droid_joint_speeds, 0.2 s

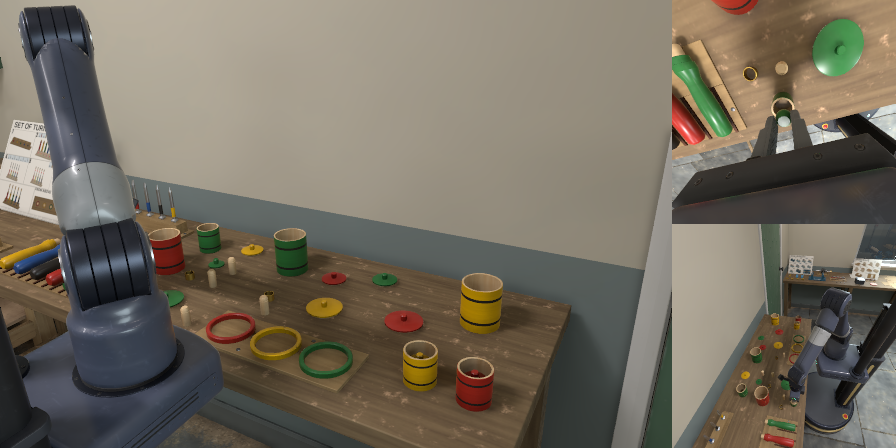R joints -57 42 96 0 42 57, 292 357 882, 0 0 -100, 0 -100 0, 21. Torso joints 530. Base. Camera -388 -658 1432, 79 49 -38, 51 -86 -4

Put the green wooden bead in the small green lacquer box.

[0.00, 0.11, -0.01, 0.00, -0.10, 0.00, 0.89, 0.000, 0.000, 0.000, 0.00]
